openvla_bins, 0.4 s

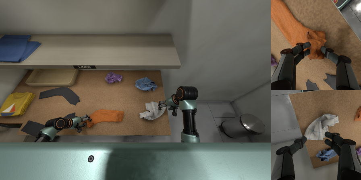R 201 121 686, -17 45 88, -98 -18 -10, 49, tips 0 -34 146, 12 32 146, -12 32 146. L -369 244 779, 30 23 93, -64 77 2, 27, tips 0 23 146, 12 -22 147, -12 -22 147. Base. Head 0 58. Camera 1618, 0 -53 -85

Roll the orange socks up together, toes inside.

128 128 128 128 128 128 98 128 128 128 128 128 128 128 128 128 128 128 130 128 128 128 26 128 124 128 128 132 128 128 132 128 128 128 128 128 128
